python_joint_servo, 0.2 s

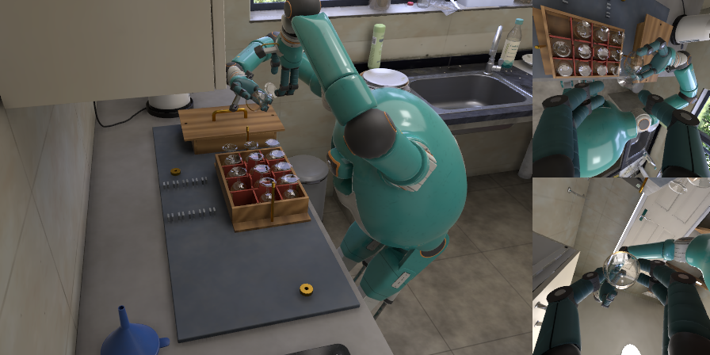R joints 101 93 -67 124 23 41 -39, 396 -60 274, -9 99 8, -86 -3 -50, 39, tips 0 -28 145, 12 28 147, -12 28 146. L joints 151 67 -65 95 -42 90 -4, 360 34 368, 5 -50 -87, 9 -86 50, 48, tips 0 33 145, 12 -32 146, -12 -32 147. Torso joints 399. Base. Camera 658 1084 828, -21 -80 -57, -97 24 2
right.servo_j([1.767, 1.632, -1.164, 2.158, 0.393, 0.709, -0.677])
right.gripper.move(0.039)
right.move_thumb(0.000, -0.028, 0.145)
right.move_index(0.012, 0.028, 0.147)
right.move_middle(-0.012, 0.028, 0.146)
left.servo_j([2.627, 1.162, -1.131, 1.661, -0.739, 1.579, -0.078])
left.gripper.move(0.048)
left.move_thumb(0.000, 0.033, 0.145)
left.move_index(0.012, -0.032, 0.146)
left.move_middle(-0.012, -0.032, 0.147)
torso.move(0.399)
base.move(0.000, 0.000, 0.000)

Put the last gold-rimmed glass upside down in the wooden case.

right.servo_j([1.701, 1.597, -1.161, 2.246, 0.596, 0.654, -0.631])
right.gripper.move(0.025)
right.move_thumb(0.000, -0.018, 0.143)
right.move_index(0.012, 0.019, 0.145)
right.move_middle(-0.012, 0.021, 0.144)
left.servo_j([2.618, 1.165, -1.133, 1.669, -0.740, 1.572, -0.079])
left.move_thumb(0.000, 0.033, 0.146)
left.move_index(0.012, -0.031, 0.146)
left.move_middle(-0.012, -0.031, 0.146)
torso.move(0.401)
